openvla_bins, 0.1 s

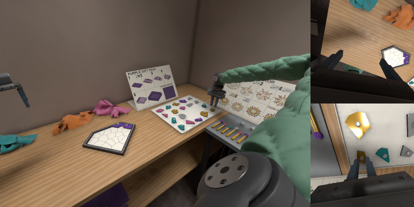R 435 9 999, -1 87 49, -68 -36 64, 20. L -536 24 477, 0 87 49, 67 -36 64, 110. Base. Camera 551, 0 -87 -49

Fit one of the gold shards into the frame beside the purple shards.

129 130 129 127 129 127 47 128 128 128 128 128 128 255 128 128 128
